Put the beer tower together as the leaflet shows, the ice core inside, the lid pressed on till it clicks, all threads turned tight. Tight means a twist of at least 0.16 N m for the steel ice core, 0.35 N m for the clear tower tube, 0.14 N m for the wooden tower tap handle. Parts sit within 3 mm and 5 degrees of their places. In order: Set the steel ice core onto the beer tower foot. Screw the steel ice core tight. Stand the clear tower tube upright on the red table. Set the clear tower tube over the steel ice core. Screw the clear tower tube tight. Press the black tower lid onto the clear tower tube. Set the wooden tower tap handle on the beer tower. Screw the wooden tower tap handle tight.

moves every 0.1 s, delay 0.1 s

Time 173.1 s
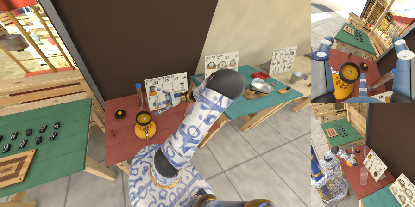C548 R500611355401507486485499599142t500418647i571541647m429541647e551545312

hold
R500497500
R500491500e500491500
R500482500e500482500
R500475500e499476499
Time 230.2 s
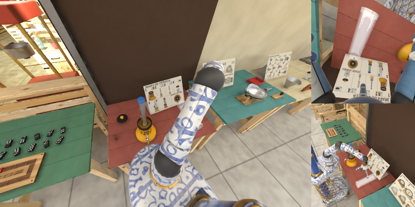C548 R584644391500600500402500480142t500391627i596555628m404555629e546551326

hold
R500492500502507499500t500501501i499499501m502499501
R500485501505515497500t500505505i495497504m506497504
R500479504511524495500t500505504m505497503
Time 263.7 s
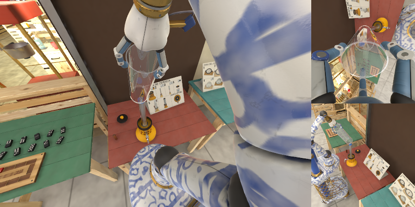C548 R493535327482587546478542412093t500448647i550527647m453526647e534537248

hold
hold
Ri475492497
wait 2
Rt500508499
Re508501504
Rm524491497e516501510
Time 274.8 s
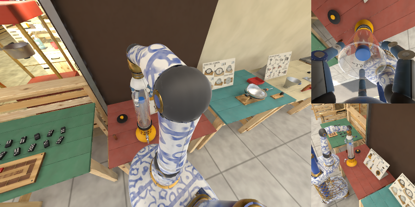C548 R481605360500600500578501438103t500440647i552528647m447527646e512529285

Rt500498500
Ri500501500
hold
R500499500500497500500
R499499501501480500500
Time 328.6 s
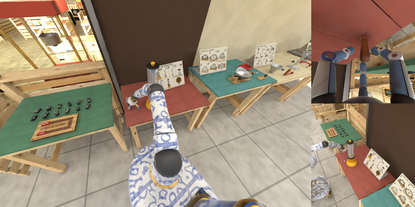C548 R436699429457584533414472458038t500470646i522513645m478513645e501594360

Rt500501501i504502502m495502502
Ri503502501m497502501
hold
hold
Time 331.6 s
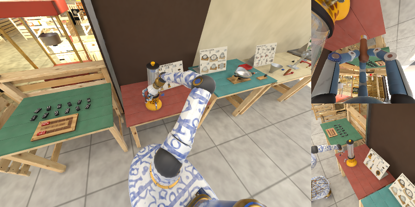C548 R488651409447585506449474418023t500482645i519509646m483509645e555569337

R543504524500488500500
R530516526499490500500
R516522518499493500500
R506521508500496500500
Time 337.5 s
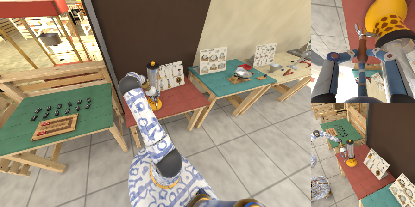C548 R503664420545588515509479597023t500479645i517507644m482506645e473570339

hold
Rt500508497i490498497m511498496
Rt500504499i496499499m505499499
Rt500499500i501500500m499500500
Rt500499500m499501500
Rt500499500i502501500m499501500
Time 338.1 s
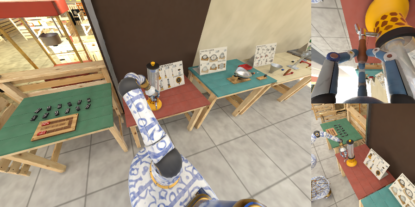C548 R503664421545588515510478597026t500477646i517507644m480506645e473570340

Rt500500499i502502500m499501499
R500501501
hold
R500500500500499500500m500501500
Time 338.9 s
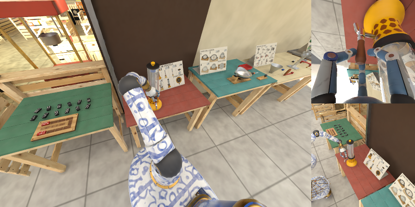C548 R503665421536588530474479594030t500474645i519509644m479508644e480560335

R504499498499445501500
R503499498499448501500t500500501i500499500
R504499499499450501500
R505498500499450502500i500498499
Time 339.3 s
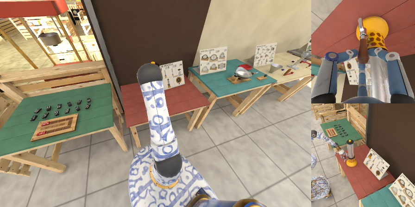C548 R503666420505590544416480550030t500477645i520510645m479508644e508551336

R505498501499450502500i499497499
R504498502499448502500
R504498503499444503500e587548506
R505497504500443504500i498498499
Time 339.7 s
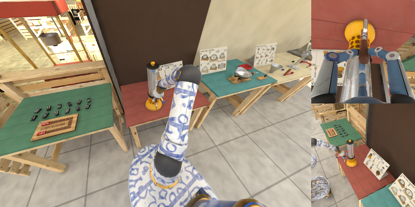C548 R503665420475591534404480481030t500476646i521509645m479508644e545562338

R504497504500442504500
R503499504500442503500i497498498
R501501503499451502500
R500502501499472502500i496498499
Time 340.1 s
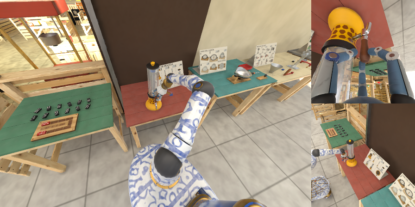C548 R504664421456590503449478417030t500476646i521509644m479508644e554585346

R500501499
hold
hold
Rt500503501i503504502m498505502
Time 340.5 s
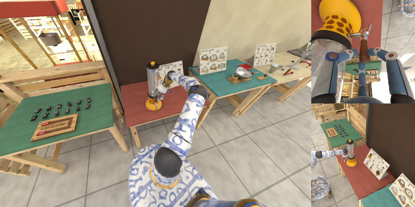C548 R504665420455589496462476410029t500476646i519508644m479508645e554587348

Ri503505503
Rt500504500i503505502
Rt500505500
Rt500502499i498499499m502499499
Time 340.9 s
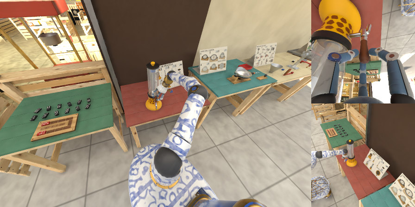C548 R504665420455589496462476411032t500481646i522513646m477513647e554587348

Rt500507497i489494496m510495496
Rt500502500i497498500m503499500
Rt500499501i501500501m503499501
Rt500505498i493496497m507496497
Rt500513493i483490490m518490490
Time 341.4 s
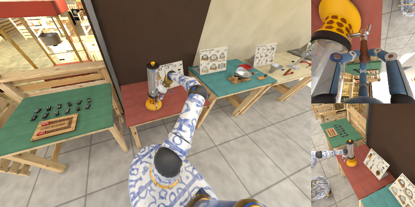C548 R504664420455589496462476411025t500483646i519511646m481511646e554587348

Rt500515492i481489489m519489489
Rt500512494i484491492m515491492
R500499500500508500500
R500499498500529499500
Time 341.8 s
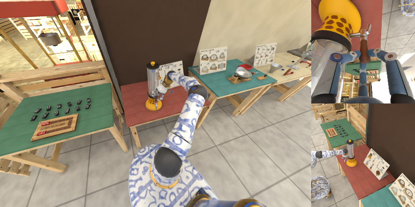C548 R504665420455589497459476412022t500485645i518510645m482510645e554586347

R500499497500548499500t500513493i482490490m518490490
R499499496500557500500t500514492i479488488m520488488
R498500496500558500500t500516491i477487486m522487486
R497501497499557500500
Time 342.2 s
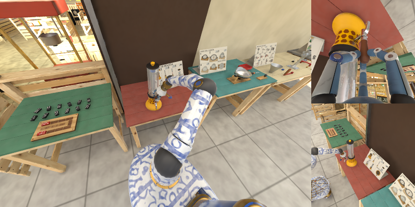C548 R503665420466589529410477464021t500485645i518510645m482510645e549565338

R496501498499555500500
R496500499500554499500
R495500500500554499500e402479496
R494500501500554499500e407495496
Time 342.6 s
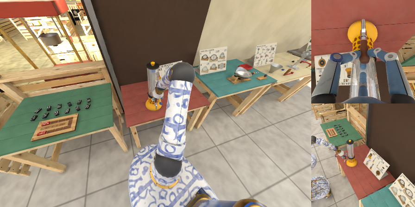C548 R504665419496590544410477538021t500485645i518509645m483510645e516550335

R494500502500556499500
R494500503500558499500
R494500504499558499500
R495500505499558499500t500517491i476490487m520488488
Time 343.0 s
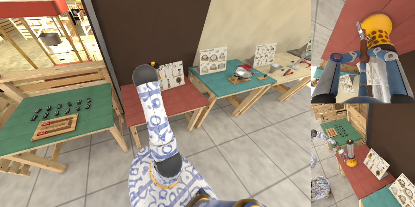C548 R503665419529590533466477591021t500484645i519508645m483509644e486556335

R495501505499551498500
R496501503500530498500
hold
hold
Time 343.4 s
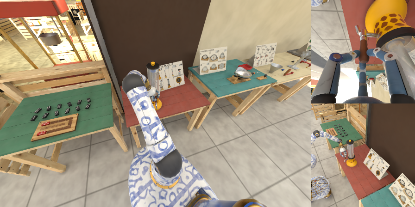C548 R503664419542589516512477597021t500484645i518508645m482509645e477566339

Rt500517491i479491488m519490489
Rt500508497i490496496m509495496
Rt500499500i500500501m500500501
Rt500499500i501501500m499500500
Rt500499500i501501500m499501500
Rt500499499i502502499m499501499
R499501501t500497499i503502499m497502499
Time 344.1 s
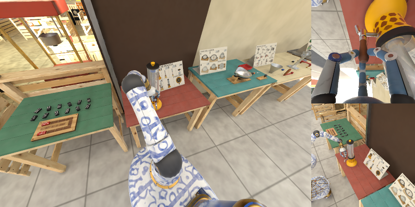C548 R503664419543589516512477597026t500481646i520509645m480509645e477566339

Ri502501500
Ri500500501
Rt500498500m500501500
Rt500496501i500501501m500501501
R501500499500483500500i501502501m500502502
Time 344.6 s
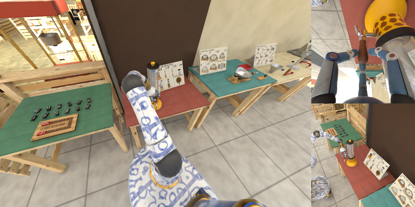C548 R503664419543589516511477597032t500477645i521510646m478511645e477567339

R503500499500461500500t500497501i502503501m499502502
R504498497500447500500
R504499497501442500500
R504500498501442500500
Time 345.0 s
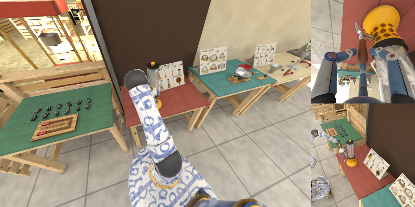C548 R503665420527589536457478588037t500474646i523513647m477513647e489554335

R504500499500443500500
R505499501500445501500e593495505
R505498502500449501500
R504499502500450502500t500499500
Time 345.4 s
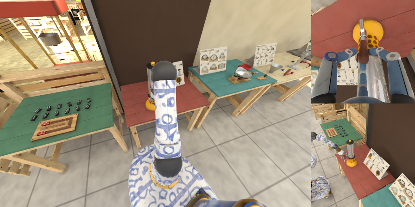C548 R503665419494590544407479530037t500474646i523513647m477513647e522552336

R503499503499448502500
R504498505500445502500
R504498505500443503500
R503499504500442503500
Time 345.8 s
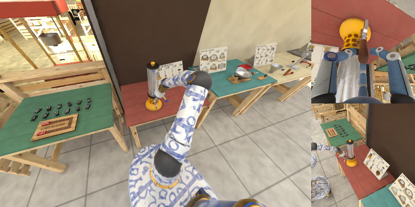C548 R503665420466590527412479458038t500473646i523513647m477513647e554571339

R503500504500442502500
R501501503499454502500
R500502500499477501500
R500501499499493501500
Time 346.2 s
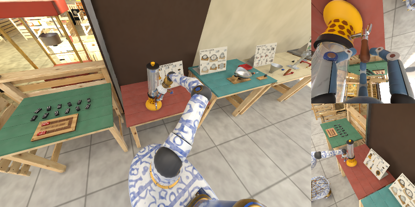C548 R504665421455589497461477411038t500473646i523513647m477513647e555589347

hold
hold
hold
Rt500505500i495497500m505497500
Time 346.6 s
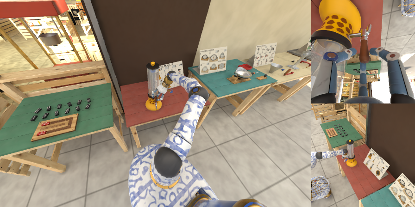C548 R504665420455589496462477410038t500473646i523513647m477513647e555590348

Rt500510500i491495500m509495500
Rt500501500i497498499m503498499
Rt500507497i489494495m511494495
R500500500t500512493i481489488m520489488
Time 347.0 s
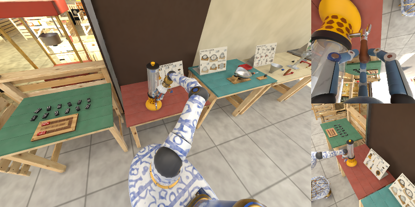C548 R504665420455589496462476410028t500478646i519511647m481511647e555590348

Rt500519491i475486484m526485484
Rt500514493i475487484
hold
R501499500500513499500
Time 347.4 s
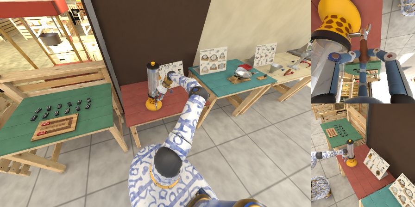C548 R504665420455589495462476410021t500484644i518509645m483509646e555590348

R501499499500535499500m524487485
R501499497500552500500
R500499497500558500500
R499500497499558500500
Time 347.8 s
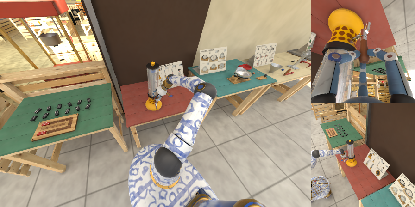C548 R503665420461589523417477449021t500484643i518509645m483509646e555572339

R498501497499556499500
R497501498500554499500
R497500499500553499500
R496500500500553500500e406481495
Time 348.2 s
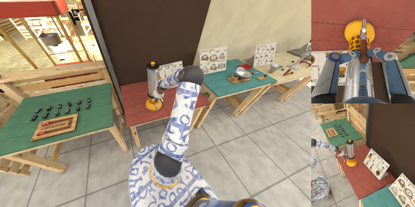C548 R503665419488590543405477522021t500484644i518509645m483509645e525552336

R496500501499555500500e410496496
R496500501499557499500i474490485m524488485e416508498
R495499502499558498500e428519502
R496500503500559498500e443528508
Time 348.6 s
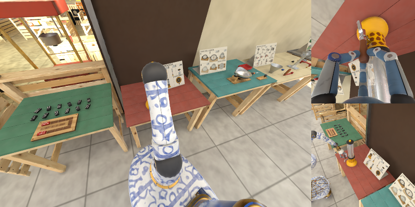C548 R503665419523590538450477584021t500483644i518508645m484509645e493554335

R496500503500559499500
R496500503499548499500
R497500502499526499500
hold
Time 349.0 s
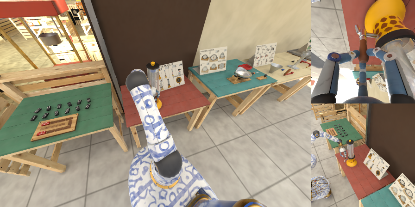C548 R503664419542589516511478597021t500482644i518508645m483508645e481565340

hold
Rt500512494i480492489m519491489
Rt500505498i492497497m508496497
Rt500499500i501500500m499500500
Rt500499500i501501500m499501500
Rt500499500i501501500
Rt500499500i502501500m499501500
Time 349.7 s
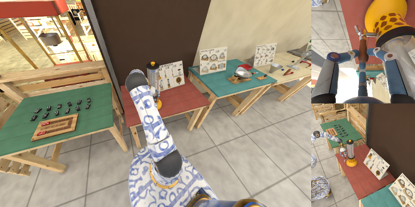C548 R503664420542589516512477597027t500479645i520509646m480509646e481565340

Rt500498500i502501500
Rm499501499
hold
Rt500501500
R501500500500497500500
R502500499500479500500
R503500498501457500500
